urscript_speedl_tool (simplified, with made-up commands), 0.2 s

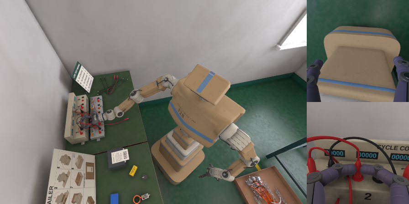R -548 990 535, -94 2 -33, -33 0 94, 4, tips 0 -10 129, 0 10 130. L 501 1389 282, -4 96 26, -73 15 -66, 126, tips 0 75 146, 0 -74 147. Base. Camera 1890, 2 80 61, 100 -2 0

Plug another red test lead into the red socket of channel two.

right: speedl(in_tool([-0.019, 0.000, -0.002, 0.00, 0.00, 0.00]), a=5)
right: rq_move(255)
right: set_thumb([0.000, 0.000, 0.000])
right: set_index([0.000, 0.000, 0.000])
left: speedl(in_tool([0.000, 0.000, 0.000, 0.00, 0.00, 0.00]), a=5)
left: rq_move(0)
left: set_thumb([0.000, 0.000, 0.000])
left: set_index([0.000, 0.000, 0.000])
set_base([0.000, 0.000, 0.00])
